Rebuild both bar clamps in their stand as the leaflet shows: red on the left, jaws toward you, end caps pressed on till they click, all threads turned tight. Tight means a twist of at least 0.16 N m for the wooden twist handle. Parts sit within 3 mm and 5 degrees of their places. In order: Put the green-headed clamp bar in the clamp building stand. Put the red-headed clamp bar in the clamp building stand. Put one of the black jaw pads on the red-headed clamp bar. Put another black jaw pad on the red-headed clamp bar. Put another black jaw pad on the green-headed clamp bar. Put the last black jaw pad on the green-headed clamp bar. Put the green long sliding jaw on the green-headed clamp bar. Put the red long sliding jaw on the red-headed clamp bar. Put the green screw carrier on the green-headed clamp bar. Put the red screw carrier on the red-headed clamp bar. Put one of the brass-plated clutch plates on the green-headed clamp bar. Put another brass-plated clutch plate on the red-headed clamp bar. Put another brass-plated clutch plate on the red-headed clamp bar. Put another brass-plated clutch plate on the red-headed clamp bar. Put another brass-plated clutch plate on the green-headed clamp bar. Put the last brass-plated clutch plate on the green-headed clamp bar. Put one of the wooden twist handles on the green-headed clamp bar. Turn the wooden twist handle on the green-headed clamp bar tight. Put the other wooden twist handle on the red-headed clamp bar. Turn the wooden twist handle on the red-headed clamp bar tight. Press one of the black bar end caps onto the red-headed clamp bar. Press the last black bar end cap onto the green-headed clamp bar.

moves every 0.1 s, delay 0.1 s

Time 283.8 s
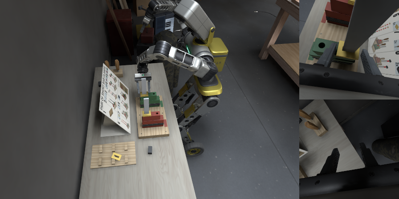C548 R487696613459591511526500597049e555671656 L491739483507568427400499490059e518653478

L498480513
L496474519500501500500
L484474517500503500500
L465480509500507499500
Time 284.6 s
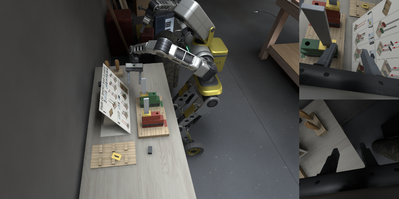C548 R487696613459591511526500597049e555671656 L473723488497568427400501505059e518652481

L473489452504521499500e507497441
L480493449505522498500e512503432
L486498448505523498500e518508429
L491502447504524498500e525513430
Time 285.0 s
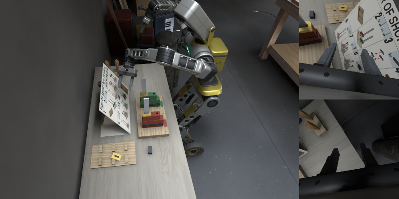C548 R487696613459591511526500597049e555671656 L460718468478573435406502535059e521652457

L494506448503525497500e531515435
L496509448502526497500e535522439
L497511449501527498500
L498514450500528498500e543528451
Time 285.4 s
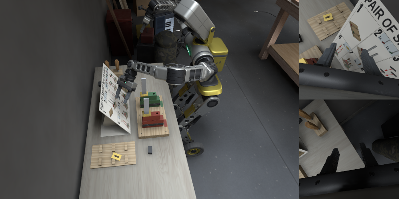C548 R487696613459591511526500597049e555671656 L457720446459577451426503567059e533659428

L499517450499529500500e544531458
L499520450498530501500
L498522453497531503500
L497524456497531506500e537529480
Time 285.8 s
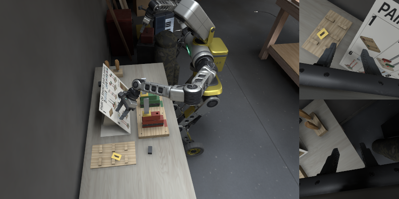C548 R487696613459591511526500597049e555671656 L456727424443577472461505592059e552671410

L498524461498527507500
L498521469498520508500
L497518477498516508500
L498518479499514508500
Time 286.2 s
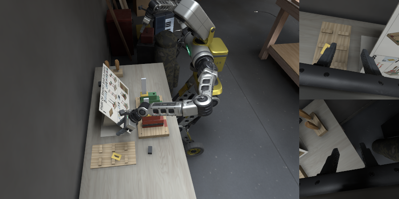C548 R487696613459591511526500597049e555671656 L455737407429571495498506600059e563680404

L499520479499511508500
Re500500500 L500523480499508508500e503524499
L499524481500507508500
L499529478500507507500
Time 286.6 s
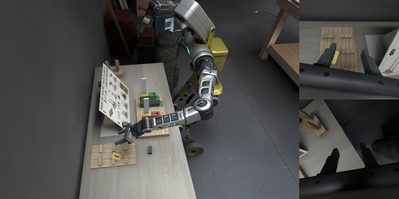C548 R487696613459591511526500597049e555671656 L454746399422562506514508599059e565688403

L497534475499506506500
L497532477499505505500
L496522484500504503500
L497511491500503501500
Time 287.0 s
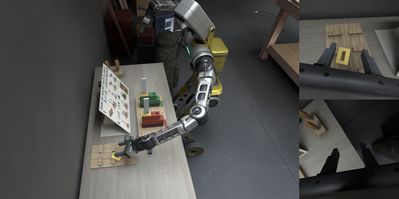C548 R487696613459591511526500597049e555671656 L453759388417555513522510597059e561702406

L498504497
hold
hold
L501507500499499500491
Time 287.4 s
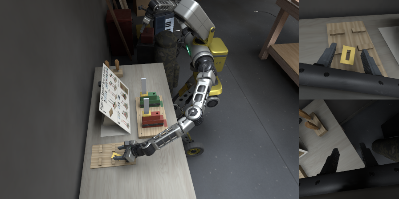C548 R487696613459591511526500597049e555671656 L453762386417554515524510597059e557706408

L502514500
L501519500
L500519500
L500516500
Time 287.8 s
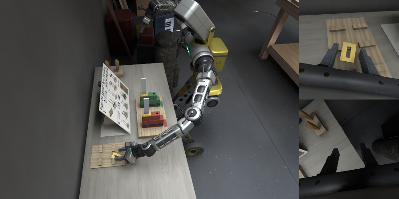C548 R487696613459591511526500597049e555671656 L453767386417554514523510597050e557708410

L501511500
L500506500
L500502500
hold
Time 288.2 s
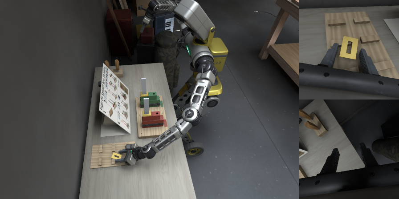C548 R487696613459591511526500597049e555671656 L453772386417554514523510597050e555712412

hold
L500501500500500500460
L500501500500500500460
L500500500500500500463
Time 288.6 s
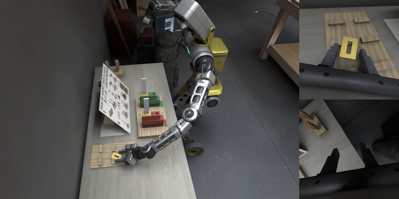C548 R487696613459591511526500597049e555671656 L453772386417554514523510597037e555712412

hold
L500499500
L500491500
L500479500
L500465502
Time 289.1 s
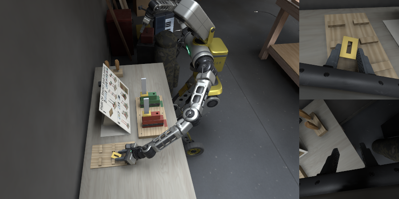C548 R486696613459591511526500597049e555671656 L453769386417554514523510597037e556711411

L501454507500501499500
L503448513500502498500
L504448518501502498500
L504450524501501498500
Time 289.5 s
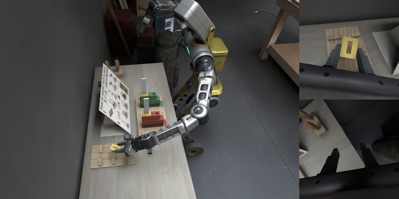C548 R487696613459591511526500597049e555671656 L454750390418556515525510596037e563699405

L505453530501502498500
L505456535501502498500
L506460539501502497500
L506464543501502497500
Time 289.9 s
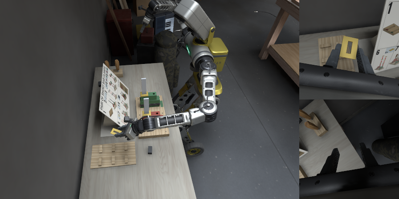C548 R487696613459591511526500597049e555671656 L456730403420558518527508596037e570689402

L506468545500502497500
L507471548500502497500
L507473549501502497500
L507476551501502497500e494491502
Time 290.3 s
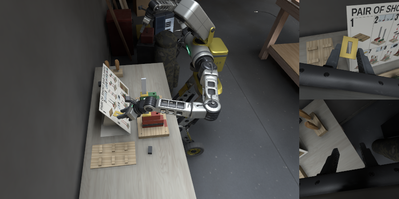C548 R487696613459591511526500597049e555671656 L459716423424561520531507595037e573685402

L507479552501503497500e490490502
L507481553501503497500e486491503
L508483554501502497500e481491505
L508485554500502497500e479489506
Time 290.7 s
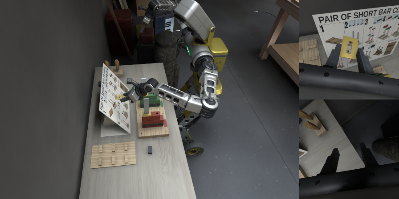C548 R487696613459591511526500597049e555671656 L463707446427564523534505594037e568682403

L508486554500502497500
L508488555501502497500
L508489556501502498500
L508491555500503498500
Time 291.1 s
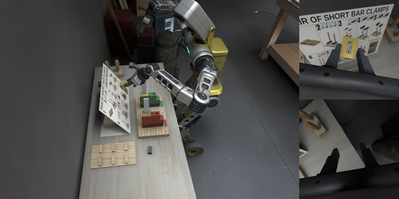C548 R487696613459591511526500597049e555671656 L466701470431567525537503593037e558677406

L508492555500503497500e467482521
L507492556e466480525
L507493556500502498500e465481530
L507494556500502498500e466483533
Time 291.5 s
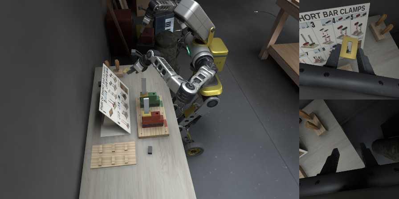C548 R487696613459591511526500597049e555671656 L470698494434570527540502592037e543670415

L507495555501501498500e468483536
L507496553501501498500
L506497549
L504499537500501500500
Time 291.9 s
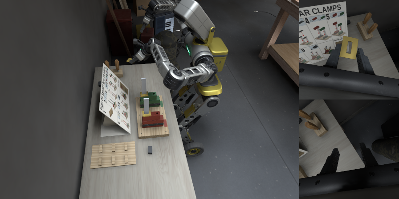C548 R487696613459591511526500597049e555671656 L473696518437572529541500591037e529662431

L503500525500501500500
L501500511
L500500503
L500500500
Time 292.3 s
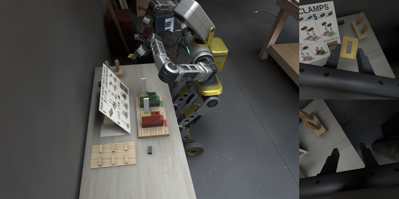C548 R487696613459591511526500597049e555671656 L474696527437572529542500591037e524660440

hold
B500500501
B499500508
B498500521
R500500499 B496500536
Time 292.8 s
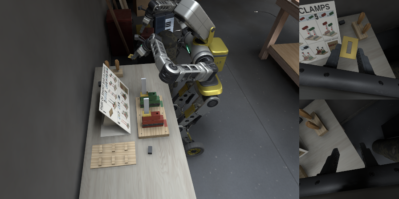C548 R485696611459591510524500597049e554671656 L474696525437572528541500591037e525660440

B495500549
R500500499 L501500499 B494500559
L501500499 B494499567
R499500499 L500500499 B493499571
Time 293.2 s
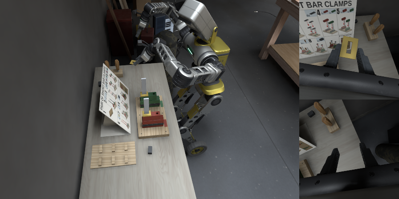C548 R477696594458591504509500600049e539671650 L479696507433572518526500597037e540660431

B493500572
B493500569
B494499564
B495499555
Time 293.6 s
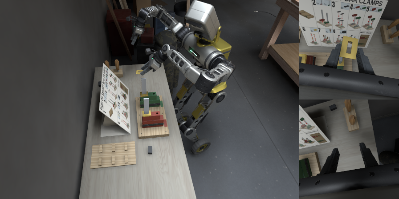C548 R469696568458591495488500599049e518671636 L490696484430572504505500600037e566660423

R500500501 B496500544
B497500531
R501499501 B499500516
R500500502 L499499502
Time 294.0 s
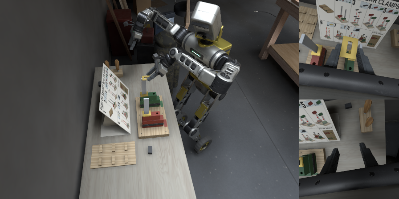C548 R467696553459591490476499597049e506671626 L498696472431572495493500600037e583660421

hold
hold
hold
hold
L501501499
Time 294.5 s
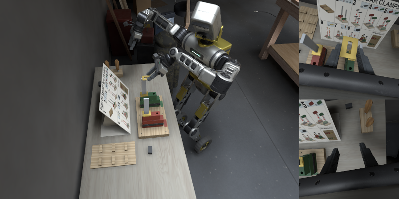C548 R467696554459591490476500597049e506671625 L498696472431572495493500600037e583660421

L504505494500499500500
L506511489500498500500
L506514488500498500500
L505514491
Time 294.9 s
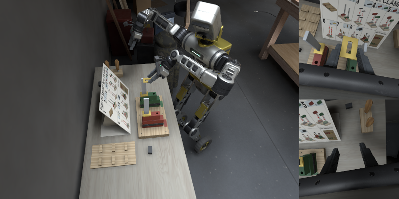C548 R467696554459591490476500597049e506671625 L499699469431572494491500600037e585662419

L503509495500499500500
hold
hold
hold
L497500505
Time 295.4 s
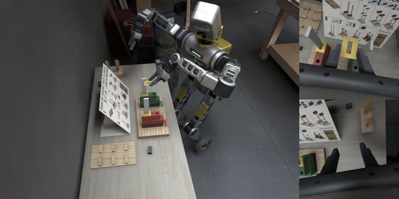C548 R467696554459591490476500597049e506671625 L500702468431572493490500599037e587664418

L494500511
L491500518499500500500
L489500522
L487500525499500500500
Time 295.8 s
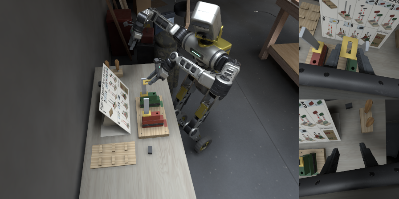C548 R467696554459591490476500597049e506671625 L498702472431572493490500599037e582663421

L488501523
L492503517e485495514
L495505510500500500500
L498505504
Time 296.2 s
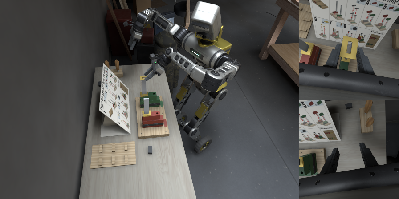C548 R467696554459591490476500597049e506671625 L493703481431572492490501599037e574661427

L499505501
L500504500
L500504500
L500504500
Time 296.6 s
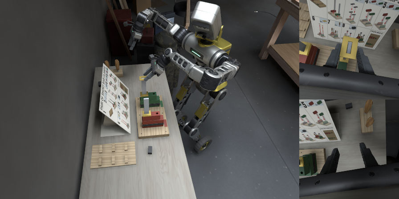C548 R467696554459591490476500597049e506671625 L493705482431572492490501599037e572662428

L500503500
hold
hold
hold
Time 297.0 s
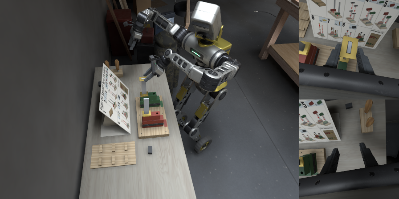C548 R467696554459591490476500597049e506671625 L493706482431572492490501599037e572663428

L500508500
L500517500
L501530500
L501539500
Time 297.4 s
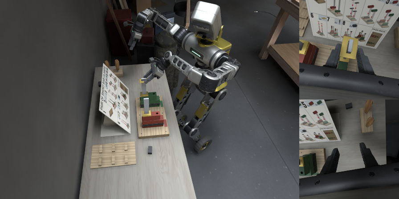C548 R467696554459591490476500597049e506671625 L493711482431572492490502599037e571665428

L500545500
L500545500e493523501
L501538500e495519501
L501529500e496516501
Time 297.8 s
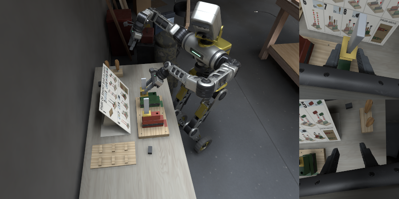C548 R467697554459591490476500597049e506671625 L493730482431572492490501599037e569675427

L501520500
L500513500
hold
hold
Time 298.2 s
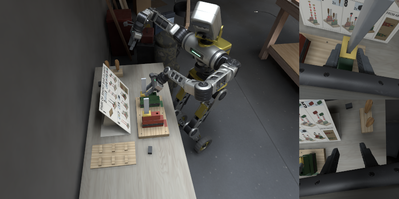C548 R467696554459591490476500597049e506671625 L493738483431572492490501599037e568680427

L501501500
hold
L500501500500500500516
hold
hold
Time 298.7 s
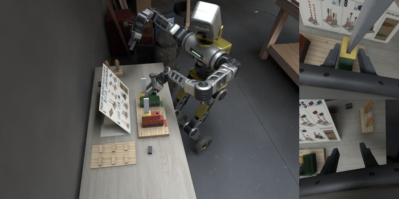C548 R467696554459591490476500597049e506671625 L493738483431572492490501599053e568680427

hold
R499500501 L501498500
R493502504501498499500 L505492500
R486506508503494498500 L510484501
R477512513506488496500 L515475502
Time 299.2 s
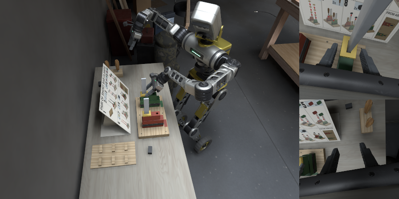C548 R466697554460591490474499597049e506672625 L494737482431572492490501599053e568680427

R471517518509481495500 L518468500500499499500e511476495
R468521519511476493500 L517462492500496498500
R469524519511473492500 L516458482500493497500
R472525518511471491500 L520461471501490496500
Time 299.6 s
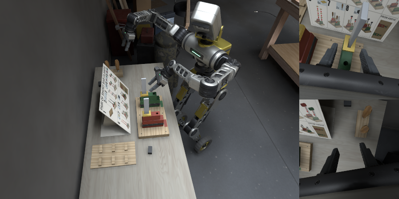C548 R454704562470595492450491586049e505674625 L501724482432573490487501599053e573671425

R474526517510471491500 L525467464501489495500
R475528516508471491500 L529474460501488495500e537484484
R476531515507471490500 L532479458502487495500
R479535513505473491500 L534483457502486495500
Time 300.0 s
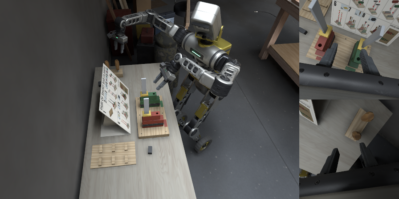C548 R442715569486599496418491556049e501673621 L511709467439577481472501596053e586663418

R484536510503477493500 L536486456502486495500
R490529507502484495500 L537488457502486495500
R496519503501491497500 L538490457503485495500e543503491
R499509501 L539492458503485495500e544504493
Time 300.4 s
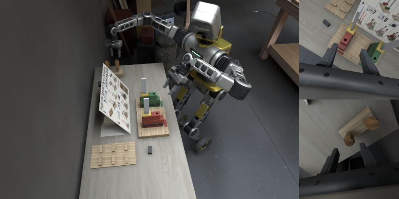C548 R435730574499600499403499525049e496674614 L526702449449581473453500588053e605662412

L540493458503485495500e542507496
R500500500 L540494459503486495500e542511497
L540494459504486495500e540512500
L540495459504487496500
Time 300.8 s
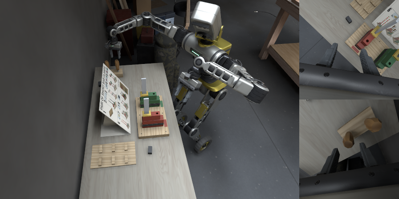C548 R435732574500600500403500522049e495674614 L543699431461586467436500577053e624666410

L540496460503488496500
L538496461502489497500
L534496464502490498500
L525498473502493498500
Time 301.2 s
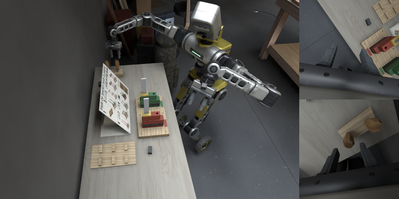C548 R435732574500600500403500523049e495674614 L560697414471590466423500564053e640673411

L516500482
L507500491500499499500
hold
hold
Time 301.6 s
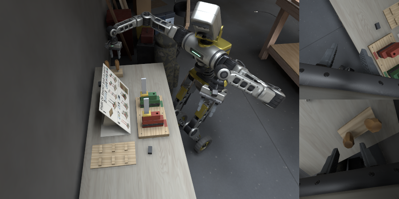C548 R435732574500600500403500523049e495674614 L568696405475591466419500559053e646676412

hold
hold
hold
R501506500
R501513500501501500500
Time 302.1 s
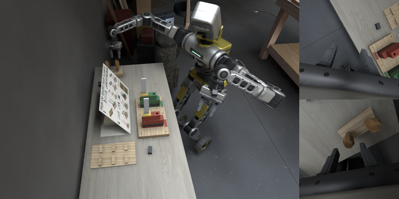C548 R435732574500600500403500523049e495674614 L568696405475591466419500559053e646676412

R501521501
R501525500
R501524500
R500520500
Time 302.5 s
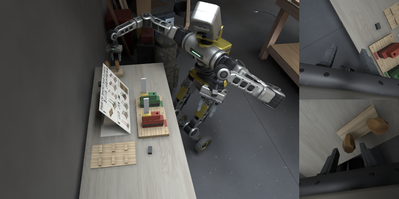C548 R436740574500600501403500523049e495676614 L568696405475591466419500559053e646676412

R500514500
R500509500
R500505500
hold
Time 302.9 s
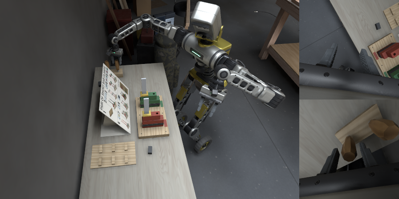C548 R436747574500600500403500523049e494678613 L568696405475591466419500559053e646676412

hold
hold
R500499500500500500460
R500500500500500500460
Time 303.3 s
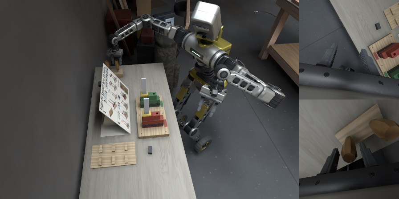C548 R436747574500600501403500523046e494678613 L568696405475591466419500559053e646676412

R500500500500500500467
hold
R500495500
R500487500
R500477499
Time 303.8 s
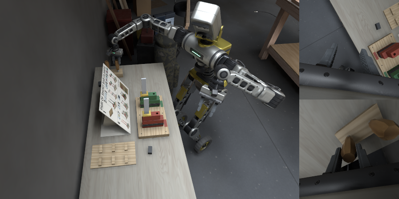C548 R436746574500600501403500523033e494678613 L568696405475591466419500559053e646676412

R501469498500499500500
R507466491500493500500
R516467479500485500500
R524472470500477500500
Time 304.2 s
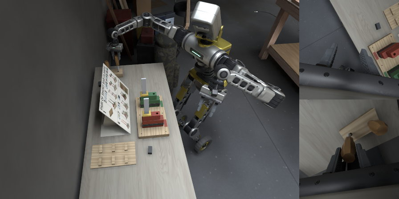C548 R438733571500600500401500516033e495675614 L568696405475591466419500559053e646676412

R529477464500471500500
R531482462500468500500
R529484463500467499500
R527486466500467499500
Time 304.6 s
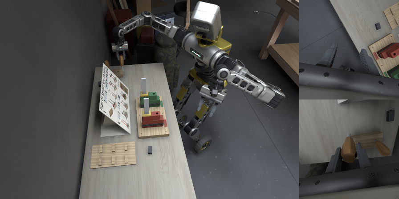C548 R450723556499600501404499473033e495672613 L568696405475591466419500559053e646676412

R526489468499466499500e496489488
R525490469499466500500
R524490469500467500500
R524491470500467500500
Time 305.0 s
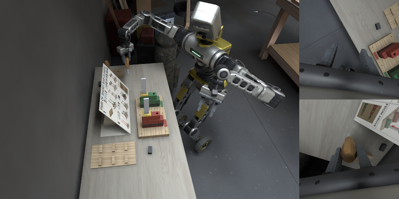C548 R461718542499600500429499429033e493668608 L568696405475591466419500559053e646676412

R524491471500466499500
R523491471500466499500
R523492471500467500500e495490479
R523493471500467500500e496490479
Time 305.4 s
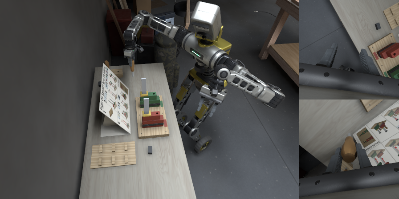C548 R471715529500600500473500404033e490665599 L568696405475591466419500559053e646676412

R524492471500467500500e496491477
R524493470500466500500e496493475
R525493469499466499500e497493473
R526493468500467499500
